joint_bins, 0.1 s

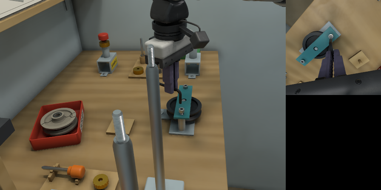R joints 29 87 -80 98 88 -100 73, 735 170 117, 0 0 -100, 9 100 0, 5. Torso joints 612. Base. Camera 458 613 421, 54 -66 -52, -80 -59 -8

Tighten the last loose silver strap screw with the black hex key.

128 128 125 128 127 130 128 0 130 128 128 128
